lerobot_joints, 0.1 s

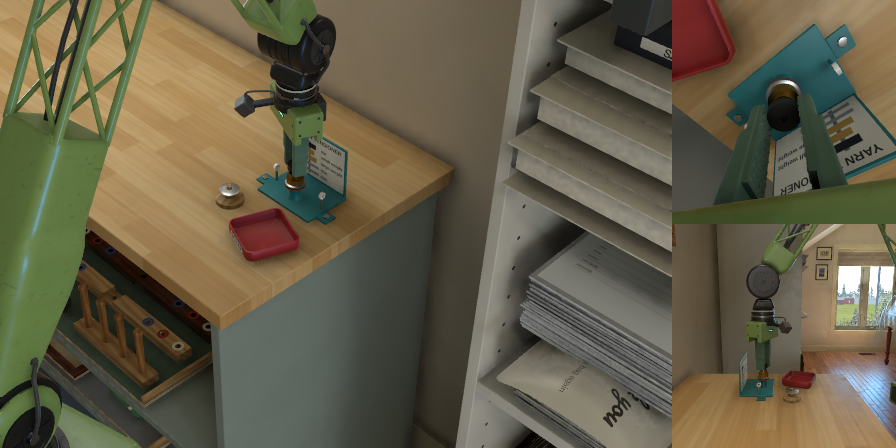R joints 5 25 121 0 34 -149, 684 -54 61, 0 0 -100, 59 81 0, 25. Torso joints 470. Camera -538 -833 1130, 67 39 -63, 52 -86 3
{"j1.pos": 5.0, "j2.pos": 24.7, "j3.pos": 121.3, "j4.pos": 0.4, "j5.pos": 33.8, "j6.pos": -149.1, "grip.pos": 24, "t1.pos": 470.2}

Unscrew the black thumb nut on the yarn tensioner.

{"j1.pos": 5.1, "j2.pos": 24.7, "j3.pos": 121.3, "j4.pos": 0.5, "j5.pos": 33.9, "j6.pos": -168.2, "grip.pos": 16, "t1.pos": 470.2}
